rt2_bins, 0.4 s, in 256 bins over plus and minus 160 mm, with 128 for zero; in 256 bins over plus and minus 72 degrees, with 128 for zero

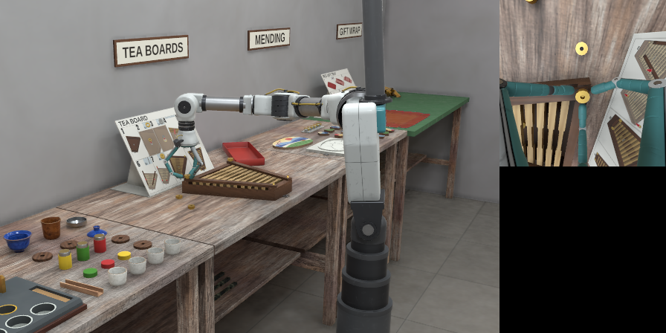R 678 -374 37, 0 0 -100, 80 -60 0, 33, tips 0 -23 167, 20 12 168, -20 11 167. Base. Camera -27 1683 687, 21 -94 -26, -97 -22 1

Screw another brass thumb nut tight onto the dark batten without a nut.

0 128 128 128 128 128 160 206 128 128 128 128 128 128 128 128 128 128 128 128
